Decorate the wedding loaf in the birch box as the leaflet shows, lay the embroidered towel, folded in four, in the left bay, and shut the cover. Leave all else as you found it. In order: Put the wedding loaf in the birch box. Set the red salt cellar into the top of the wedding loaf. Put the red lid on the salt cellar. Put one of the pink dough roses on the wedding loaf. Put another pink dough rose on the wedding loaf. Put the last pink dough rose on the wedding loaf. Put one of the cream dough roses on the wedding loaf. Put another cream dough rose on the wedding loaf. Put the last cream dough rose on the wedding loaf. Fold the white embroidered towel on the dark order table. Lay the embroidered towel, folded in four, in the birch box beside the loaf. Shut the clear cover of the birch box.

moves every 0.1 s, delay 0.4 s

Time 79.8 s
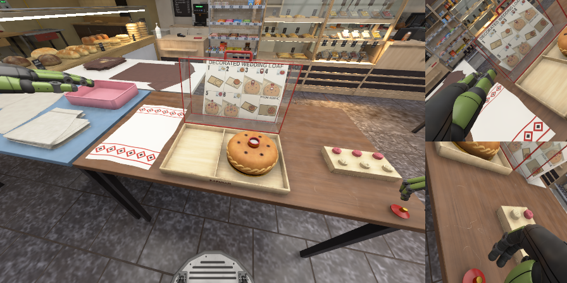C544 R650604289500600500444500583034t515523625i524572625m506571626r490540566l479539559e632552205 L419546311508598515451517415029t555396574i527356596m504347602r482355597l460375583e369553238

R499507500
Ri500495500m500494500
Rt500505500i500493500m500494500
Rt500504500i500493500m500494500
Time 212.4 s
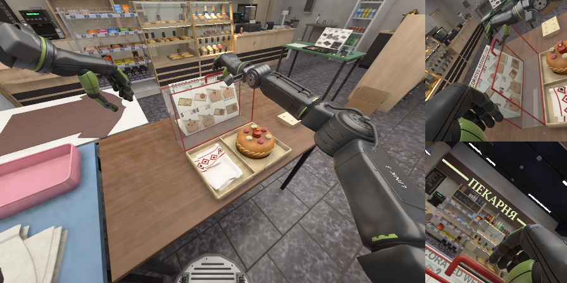C545 R508558414457564564464423553030t515524624i521569625m504569625r487570622l472572609e578557308 L443549331509599515450517415030t515476624i521431625m504431625r487430622l472429609e377550266

R501504499t499494501
Rt499500501i500495500m500496500r500495500l500495500
Rt499501501
Rt500501501i500495500r500495500l500495500
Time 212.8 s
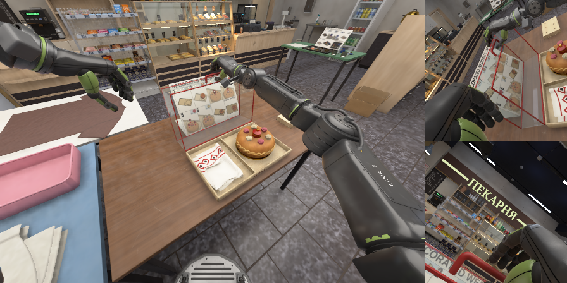C545 R506561417457564564465423553025t515529624i521569625m504569625r487570622l472572609e573559309 L444549331509598515450517415030t515476624i521431625m504431625r487430622l472429609e378550267

Rt500501501i500495500m500496501r500495500l500495500
Rt500502500i500495500m500496500r500495500l500494500
Rt500502500i500495500m500495500r500495500l500494500
Rt500503500i500495500m500495500r500495500l500495500
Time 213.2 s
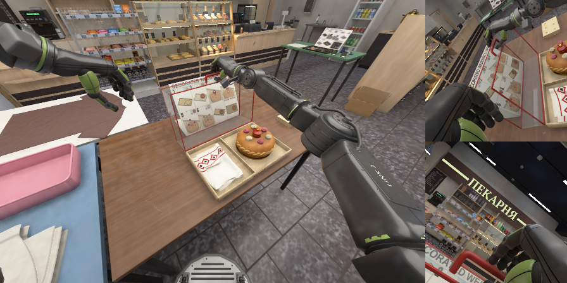C545 R506561417457564564464423553020t515531624i521566625m504566625r487566622l472568609e572559309 L444549332509598515450517415030t515476624i521431625m504431625r487430622l472429609e378550267

Ri500496500m500495500r500496500
Rt500501500i500499500m500498500
Rt501510497i500493498m500497499l501498499
Rt502521491i499488495m500495497
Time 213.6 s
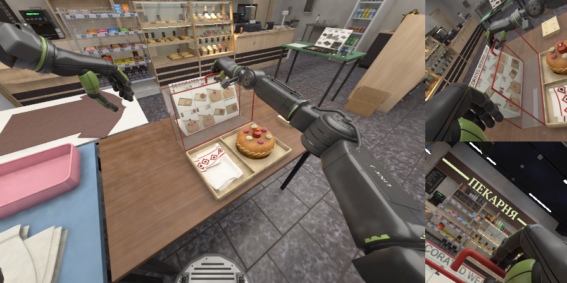C545 R506562417458564564464423553011t515535624i521560625m504562625r487560622l472562609e572560309 L444549331509599515450517415030t515476624i521431625m504431625r487431622l472429609e378550266

Rt502522491i499487495m500494497
R502498496t501514494i499490496r500495500
R507495488t501510496i500492497m500499500
R513494478t501508497
